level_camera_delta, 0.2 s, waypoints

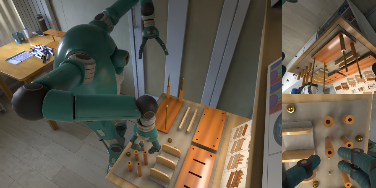R -12 623 392, -3 100 3, -88 -5 47, 26, tips 0 -22 146, 12 21 147, -12 21 147. L 43 503 900, 10 87 -49, 99 -3 16, 126, tips 0 75 145, 12 -74 147, -12 -74 147. Base. Camera 753, -3 66 75, 100 5 0

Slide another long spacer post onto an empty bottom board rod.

R500513501500500500501t500500500i500501500m500500500 L500500500500500500500 B500500500
